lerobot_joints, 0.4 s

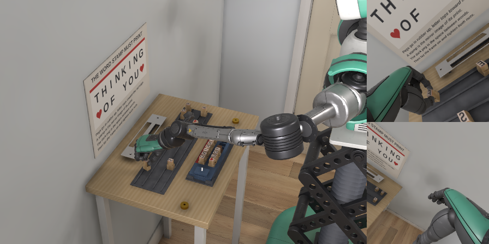R joints -2 138 40 109 118 -67 47, 442 -179 1277, 0 0 -100, 100 0 0, 96, tips 15 -12 123, 21 106 124, 4 106 125, -13 107 122, -28 104 102. L joints 101 67 -118 90 57 -27 48, 601 387 896, 17 1 -99, -99 0 -17, 2, tips 14 -35 123, 21 -59 125, 6 -44 71, -10 -40 63, -21 -39 56. Torso joints 278. Base. Camera 45 1426 1939, 30 -74 -60, -92 -38 0
{"right_j1.pos": -1.6, "right_j2.pos": 138.2, "right_j3.pos": 40.1, "right_j4.pos": 109.3, "right_j5.pos": 118.3, "right_j6.pos": -67.3, "right_j7.pos": 46.9, "right_grip.pos": 100, "right_thumb_x.pos": 15.0, "right_thumb_y.pos": -12.0, "right_thumb_z.pos": 123.1, "right_index_x.pos": 21.1, "right_index_y.pos": 105.6, "right_index_z.pos": 124.2, "right_middle_x.pos": 4.0, "right_middle_y.pos": 106.3, "right_middle_z.pos": 125.3, "right_ring_x.pos": -12.5, "right_ring_y.pos": 106.7, "right_ring_z.pos": 121.6, "right_little_x.pos": -28.1, "right_little_y.pos": 104.4, "right_little_z.pos": 102.2, "left_j1.pos": 100.9, "left_j2.pos": 67.5, "left_j3.pos": -118.4, "left_j4.pos": 89.6, "left_j5.pos": 56.6, "left_j6.pos": -27.0, "left_j7.pos": 47.6, "left_grip.pos": 2, "left_thumb_x.pos": 13.9, "left_thumb_y.pos": -34.5, "left_thumb_z.pos": 123.4, "left_index_x.pos": 20.6, "left_index_y.pos": -58.8, "left_index_z.pos": 124.8, "left_middle_x.pos": 5.9, "left_middle_y.pos": -43.7, "left_middle_z.pos": 70.8, "left_ring_x.pos": -9.8, "left_ring_y.pos": -40.1, "left_ring_z.pos": 62.9, "left_little_x.pos": -20.9, "left_little_y.pos": -39.4, "left_little_z.pos": 56.3, "t1.pos": 278.2, "forward.pos": 0.0, "left.pos": 0.0, "turn_left.pos": 0.0}

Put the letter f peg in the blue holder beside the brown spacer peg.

{"right_j1.pos": -1.7, "right_j2.pos": 138.3, "right_j3.pos": 40.1, "right_j4.pos": 109.2, "right_j5.pos": 118.3, "right_j6.pos": -67.3, "right_j7.pos": 46.8, "right_grip.pos": 100, "right_thumb_x.pos": 14.9, "right_thumb_y.pos": -12.0, "right_thumb_z.pos": 123.1, "right_index_x.pos": 21.1, "right_index_y.pos": 105.6, "right_index_z.pos": 124.3, "right_middle_x.pos": 3.9, "right_middle_y.pos": 106.3, "right_middle_z.pos": 125.3, "right_ring_x.pos": -12.6, "right_ring_y.pos": 106.7, "right_ring_z.pos": 121.6, "right_little_x.pos": -28.2, "right_little_y.pos": 104.3, "right_little_z.pos": 102.2, "left_j1.pos": 105.8, "left_j2.pos": 72.6, "left_j3.pos": -115.4, "left_j4.pos": 106.7, "left_j5.pos": 51.5, "left_j6.pos": -43.7, "left_j7.pos": 52.7, "left_grip.pos": 0, "left_thumb_x.pos": 17.4, "left_thumb_y.pos": -47.0, "left_thumb_z.pos": 119.6, "left_index_x.pos": 17.7, "left_index_y.pos": -47.1, "left_index_z.pos": 120.9, "left_middle_x.pos": 6.2, "left_middle_y.pos": -43.7, "left_middle_z.pos": 65.7, "left_ring_x.pos": -9.8, "left_ring_y.pos": -40.2, "left_ring_z.pos": 58.7, "left_little_x.pos": -20.9, "left_little_y.pos": -39.9, "left_little_z.pos": 53.3, "t1.pos": 278.3, "forward.pos": -0.2, "left.pos": 0.0, "turn_left.pos": 0.0}
